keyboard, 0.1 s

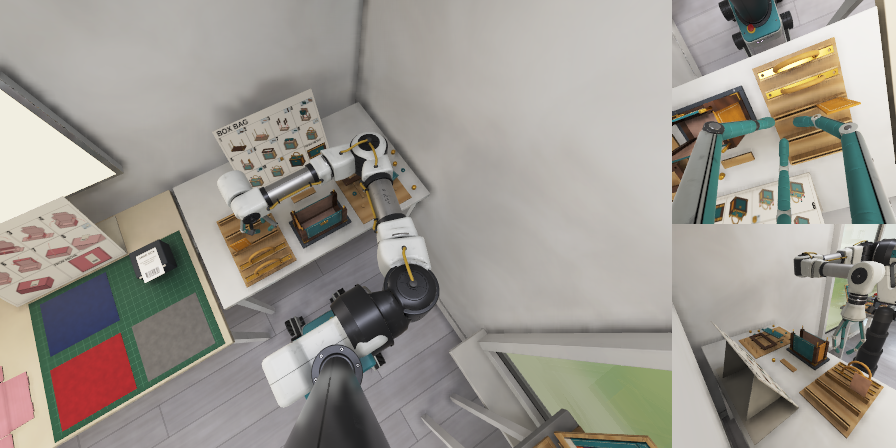R -262 968 362, 1 100 0, -94 1 33, 32, tips 0 -22 199, 19 11 200, -19 11 199. Base. Camera 1132, 0 93 36, 100 0 0

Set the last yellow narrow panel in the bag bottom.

> a11 f1 s3 e4
